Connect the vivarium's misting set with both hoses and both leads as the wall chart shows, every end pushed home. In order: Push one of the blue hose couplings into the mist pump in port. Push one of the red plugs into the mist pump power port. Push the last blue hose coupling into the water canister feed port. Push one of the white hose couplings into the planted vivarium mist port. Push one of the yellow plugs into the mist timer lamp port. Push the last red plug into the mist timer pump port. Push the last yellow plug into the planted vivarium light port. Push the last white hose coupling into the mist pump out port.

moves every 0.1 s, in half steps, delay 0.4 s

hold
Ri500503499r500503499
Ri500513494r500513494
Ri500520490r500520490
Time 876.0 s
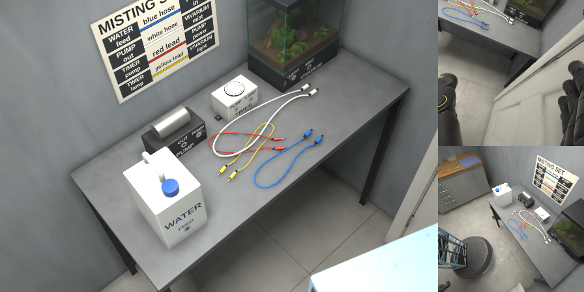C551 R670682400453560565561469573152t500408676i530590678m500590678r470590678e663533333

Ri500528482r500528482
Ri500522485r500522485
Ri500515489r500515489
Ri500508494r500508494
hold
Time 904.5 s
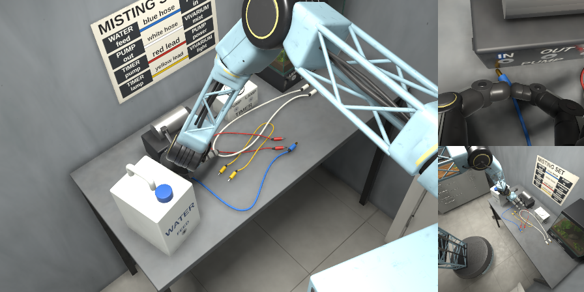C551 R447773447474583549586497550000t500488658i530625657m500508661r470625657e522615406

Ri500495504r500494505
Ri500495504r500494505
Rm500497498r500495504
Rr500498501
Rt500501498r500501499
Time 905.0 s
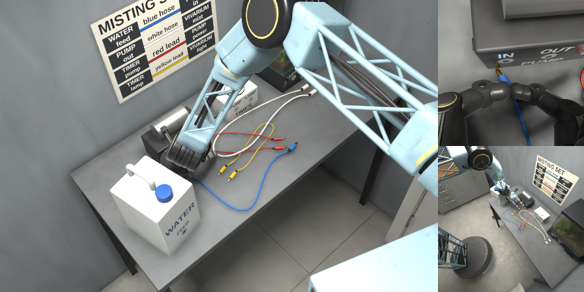C551 R447773447474583549586497550000t500488658i530618662m500507660r470619661e522615406

R497500504r500500499
R493500507r500497502
R493502507t500501499
R493502507m500498499r500497502
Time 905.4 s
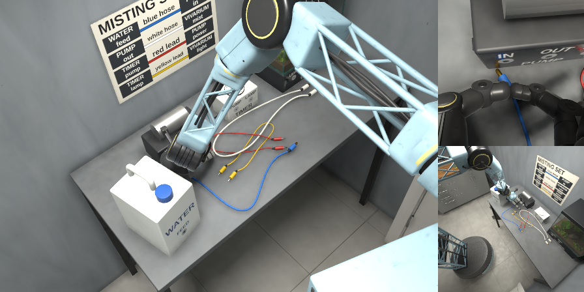C551 R447773447474583549586497550000t500488658i530614666m500507660r470614666e522615406

R492502509
R492500509
R494500509
R494500509
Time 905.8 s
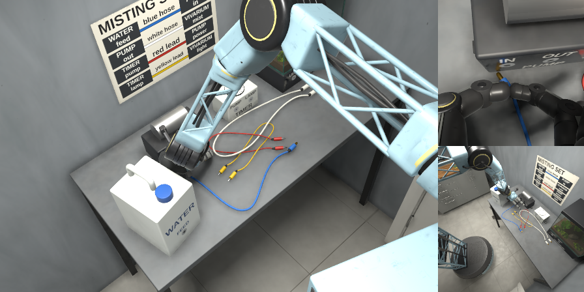C551 R446774448474583549586497550000t500487657i530614666m500507660r470611667e521616405

Rt500501500
hold
R503496496
R508496491t500501499
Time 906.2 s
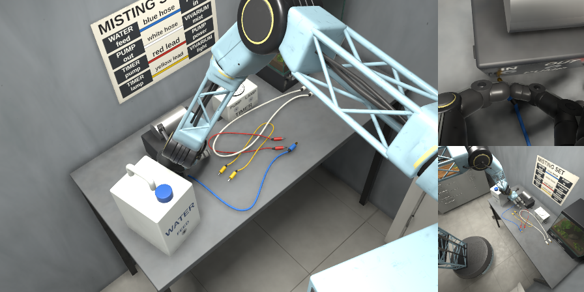C551 R444774450474583549586497550000t500487657i530614666m500507660r470610668e520616405

R510496490
R508496489
R505498493
hold
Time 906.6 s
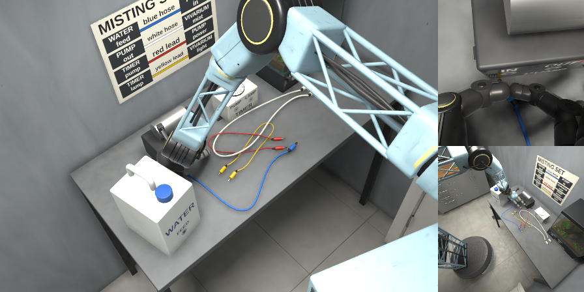C551 R444773450474583549586497550000t500487658i530614666m500507660r470610668e521616405

hold
hold
R506496499506492499500t500499499i500501499m500500499r500502499
R513494498512482500500t500494500i500505496m500507500r500507495
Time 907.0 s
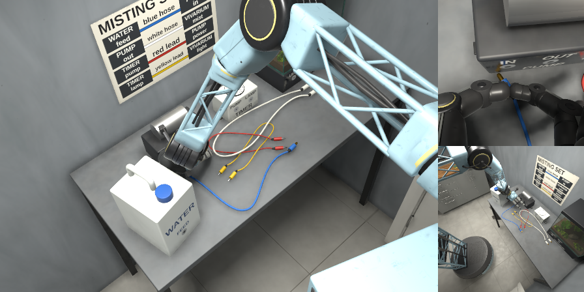C551 R446773448474583549586497550000t500487657i530614666m500507660r470610668e521615405

R514492498514478502500t500488501i500510492m500515501r500512491
R513494498512480502500t500487501i500510492m500517501r500512490
R507496497508488501500i500507494r500509493
R502498498t500495500m500506500
Rt500499500
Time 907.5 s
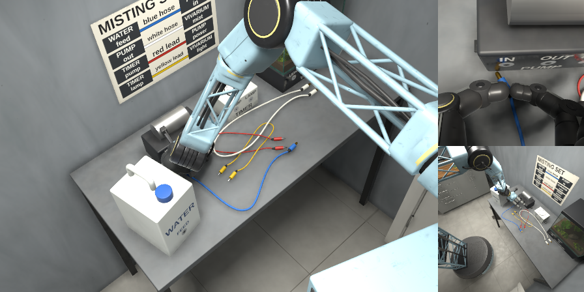C551 R448772448469579552581493559007t500482657i530618663m500513660r470616664e525615408

hold
Ri500502498m500499500
hold
hold
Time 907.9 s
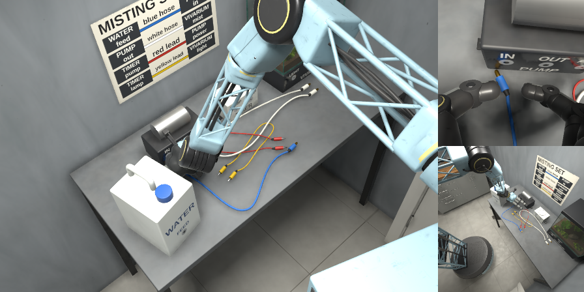C551 R448771448465577553577492563028t500474658i530623658m500524660r470625656e528615409

R507508497492506497500i500502498
R512516492487512492500t500503499i500501499m500495498r500499501
R514520488484514489500t500501500i500502498m500498500r500499500
R514522488482516489500t500501499i500502498m500497499
R509520493485512491500t500505498i500499500m500493497r500498502
R505520495493506495500t500499500i500503497m500500501r500503497
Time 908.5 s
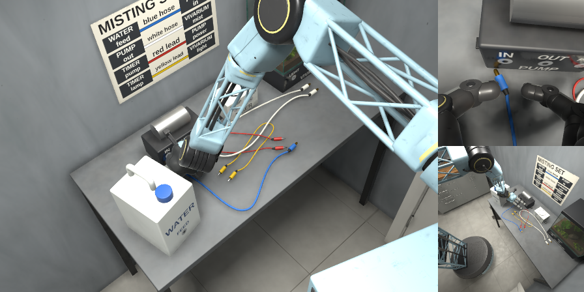C551 R449772447468580551579493560027t500474658i530623659m500524660r470625657e525615408

R502520498496502497500t500503499i500502498m500496498r500503497
R502522498t500500501i500505496m500504502r500505496
Ri500505496r500503497
Rr500499500
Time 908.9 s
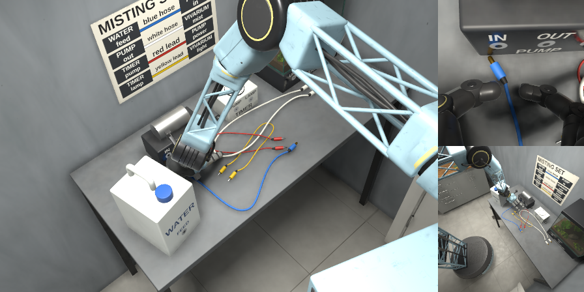C551 R452777445478587545584494554018t500477657i530620661m500518658r470620661e519614404

R502504500500502502500r500505495
Rr500505495
Ri500501499
Rr500505494
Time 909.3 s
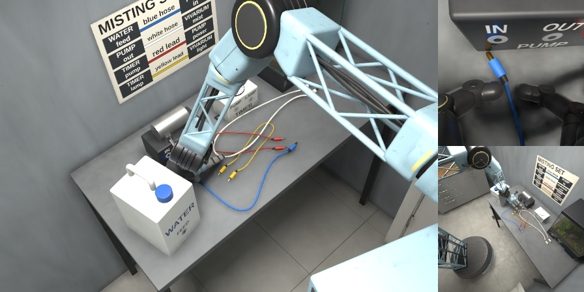C551 R452780445480587544584493554020t500477657i530621660m500520659r470622660e517616403

Rt500502500m500498500r500504496
Rt500505500m500495500r500503497
hold
Rm500495500
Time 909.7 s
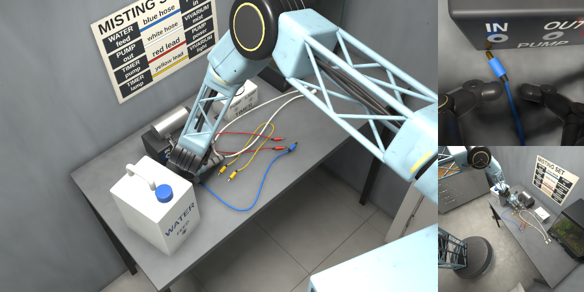C551 R452781445480587545584492553021t500477657i530624657m500521660r470622659e517616403

Rt500503500m500495500
Rt500503500m500495500
Rt500503500m500495500
Rt500504500m500495500
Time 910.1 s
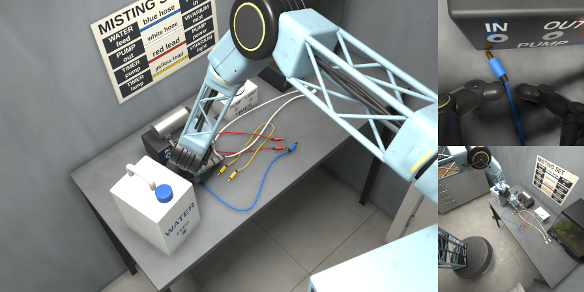C551 R452781445480587545584492553014t500480657i530625657m500518660r470622659e517616403

Rt500504500m500495500
Rt500504500m500495500
Rt500504500m500495500
Rt500505500m500494500
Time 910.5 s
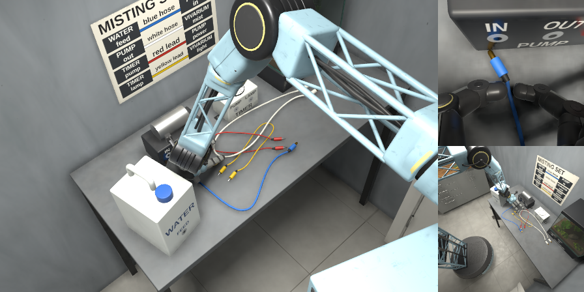C551 R452781445480587545584492553006t500483658i530625657m500512660r470622659e517616403

Rt500502499m500499499
Rt500506496i500497502m500490494r500501499
Rt500512492i500494505m500481487r500498502
Rt500516489i500493506m500475482r500494505
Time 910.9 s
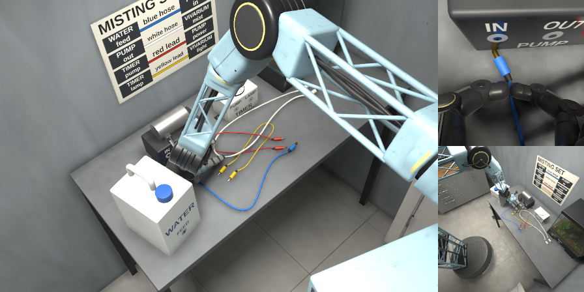C551 R452781445480587544584492553000t500486659i530625657m500508661r470622660e517616403

Ri500492506r500491507
Ri500492506r500490508
Ri500492506r500492506
Ri500492505r500492506
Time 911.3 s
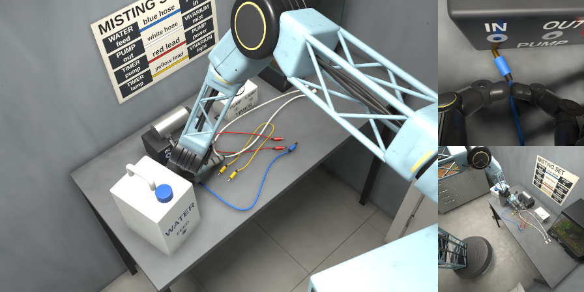C551 R452781445480587544585492553000t500487659i530622659m500508661r470622660e517616403

Ri500492505r500489508
R498496500i500492505r500490508
R499490496499496506500i500492505
R506490487499492506500i500492505r500493505
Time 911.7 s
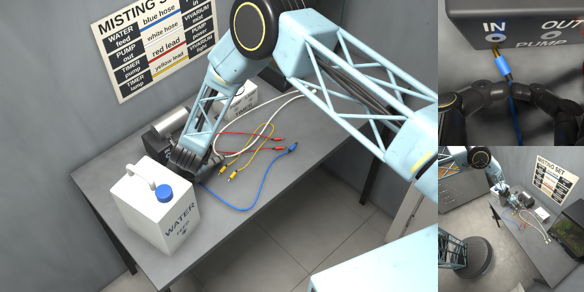C551 R453781445481587545585492553000t500487659i530613666m500508661r470620661e517616402

R516492478501488506500
R519498475501486504500
R518504477501488504500i500499500r500497502
R514508478501490504500r500497502
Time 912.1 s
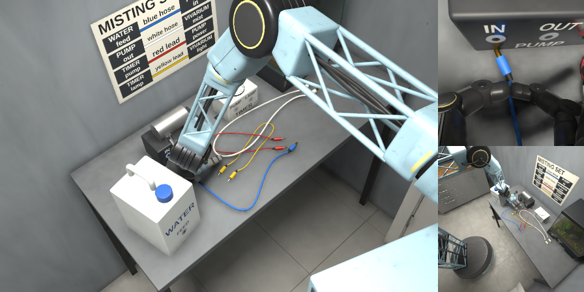C551 R453779444480587545584492554000t500487659i530602673m500508661r470612667e519614403

R514512480501492504500
R511512486499494504500i500498501r500497502
Ri500497501
Rr500497502
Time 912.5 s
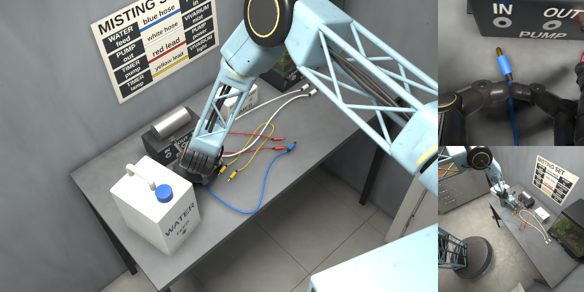C551 R456778440475586544579492561000t500487659i530598675m500508661r470610669e524614407

hold
Rm500476483r500498502
Rt500510492i500507497m500483488r500501499
Rt500498496i500519489m500500495r500506495
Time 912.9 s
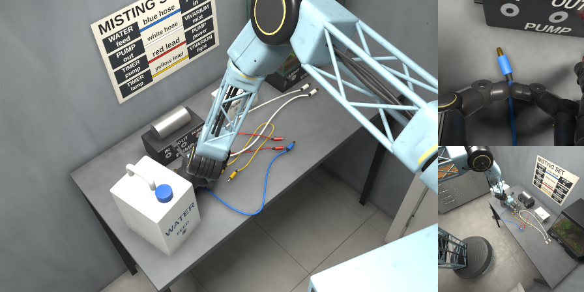C551 R458779437472585544575491565000t500487659i530596676m500508661r470611668e526615408

Rt500488500i500522486m500514499r500512490
Rt500487500i500520486m500517499r500513490
Ri500513490m500516502r500512490
Rt500494500m500507501r500509492
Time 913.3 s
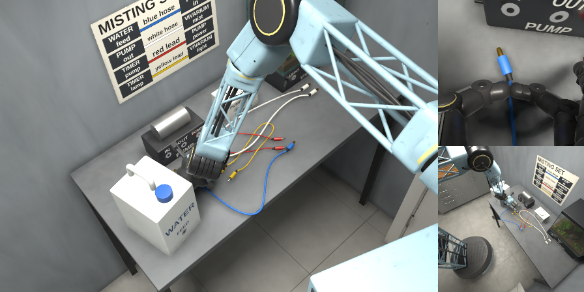C551 R458779437472585544575491565000t500486658i530601673m500508661r470611668e526615408

Rt500498500i500505497r500505495
Rr500502498
Ri500502499
Rr500499501
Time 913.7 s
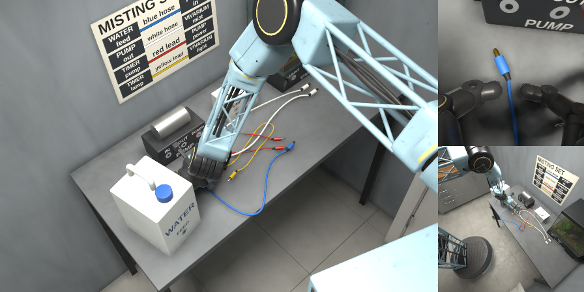C551 R458780437472586543576493565025t500475658i530620660m500523660r470622659e527616409

Rr500499501
hold
hold
hold
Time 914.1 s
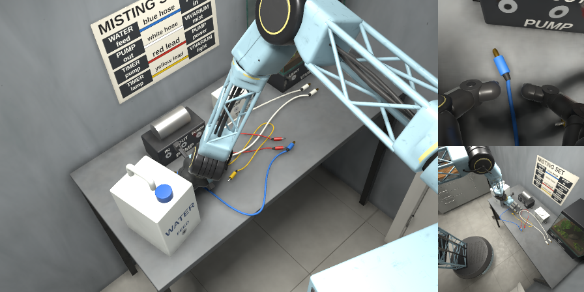C551 R458780437471585543576494564027t500474658i530625657m500524660r470625656e528616409

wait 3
R500498500
R500488500
R500478500
R495480505506490503500
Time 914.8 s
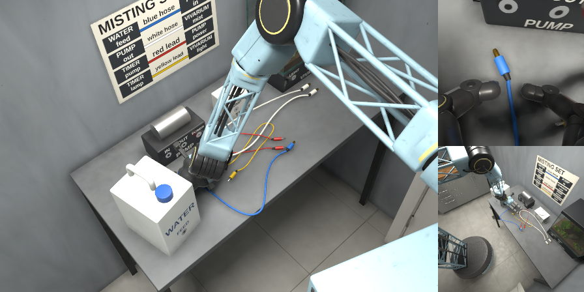C551 R458780437471585543576494564027t500474658i530625657m500524660r470625657e528616409

R490490508513480508500
R488498512516474513500
R487500514515470517500
R487502514515470517500
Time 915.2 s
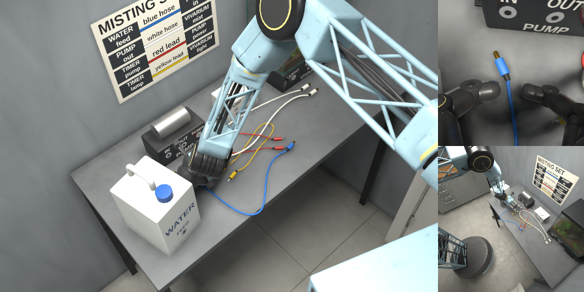C551 R458777437470585543576493565027t500474658i530625657m500524660r470625657e529614409

R488504512513470518500
R488508510511474516500
R494514509508482514500
R495520503505490509500
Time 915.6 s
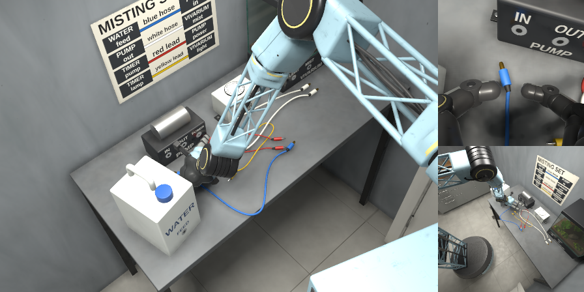C551 R454776440454577545562491578027t500474658i530625657m500524660r470625657e539619415

R500524500
R500520500i500502498
hold
Rr500496504
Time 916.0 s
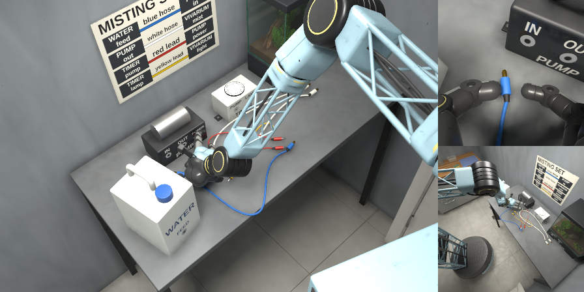C551 R452778442441569542549491586027t500474658i530625657m500524660r470625657e552630420

Rr500495505
Rr500494505
Rr500494506
Rr500493506
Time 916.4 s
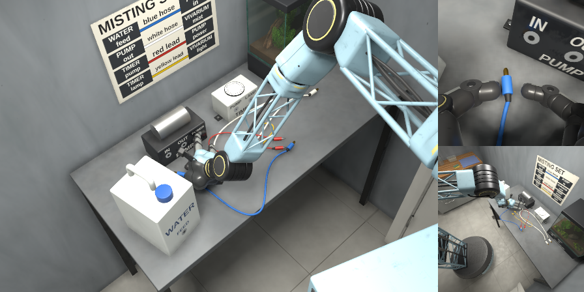C551 R452780442440568543549488587026t500474658i530625657m500524660r470628654e552633419

Rt500501500i500499500m500499500r500495505
Rt500504500m500496500r500497503
Rt500505500m500495500
Rm500495500
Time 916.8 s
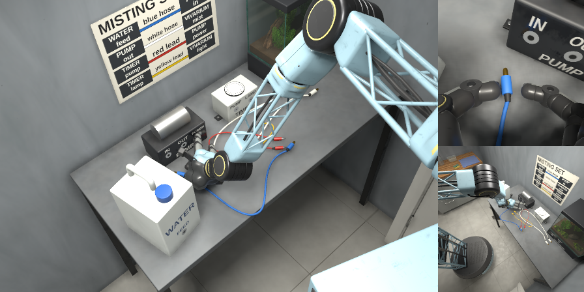C551 R452780442441568543549488586026t500474658i530625657m500524660r470627654e552633419

Rt500503500i500504497m500495500r500497502
Rt500503500m500495500
Rt500503500m500495500
Rt500503500m500495500
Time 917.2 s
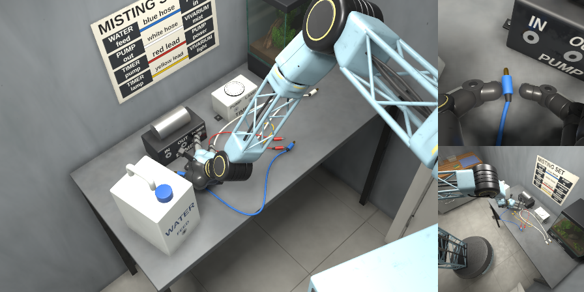C551 R452780442441568543549488586018t500478658i530621660m500519660r470627655e551633419

Rt500504500m500495500
Rt500503498i500501498m500493497r500498502
Rt500509495i500498502m500485491r500495505
Rt500515492i500494505m500477485r500491508
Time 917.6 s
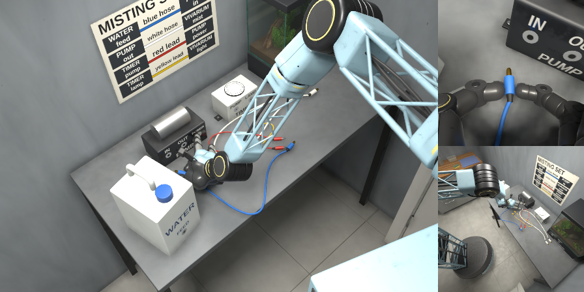C551 R452780442441568544549487586011t500480658i530622659m500514660r470626656e551633419

Rt500515492i500492506m500477485r500489509
Ri500490507r500490508
Rt500515491i500492506r500491507
Ri500492506m500476485
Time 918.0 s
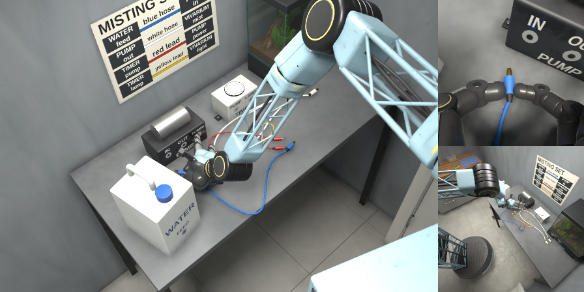C551 R452780442441568544549487586008t500482658i530621661m500512660r470625656e551632419

hold
Ri500504496r500502498
Ri500511490
Ri500512489
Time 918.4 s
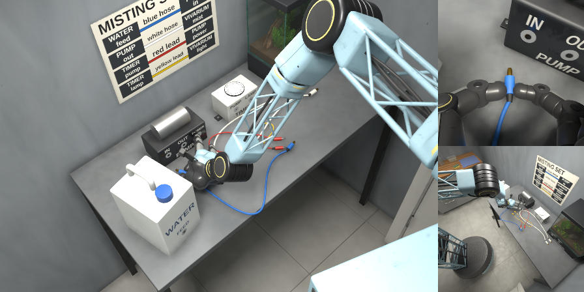C551 R452780442441567545549486586007t500482658i530619662m500513660r470624658e551633419

Ri500511490
Ri500502498r500499501
Ri500497503
Ri500495505
